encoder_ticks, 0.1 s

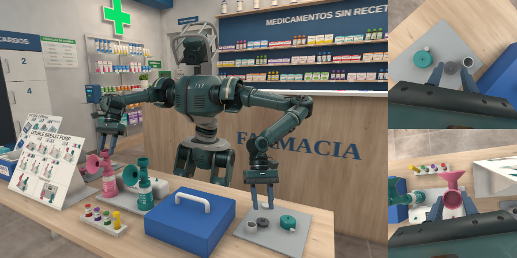R joints 79 40 -78 102 -117 81 52, 548 -153 216, 42 6 -91, 14 -99 0, 42. L joints 49 82 -73 107 -130 58 72, 436 472 81, 38 24 -90, 54 -84 0, 42. Torso joints 441. Base. Camera 1165 629 522, -84 -49 -23, -50 87 -2
2949,2509,1161,3205,721,2966,2643,42,2602,2978,1220,3271,569,2709,2865,42,441,0,0,2048

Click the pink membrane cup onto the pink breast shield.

2945,2508,1159,3205,717,2963,2644,33,2601,2978,1219,3271,569,2709,2866,42,441,0,0,2048
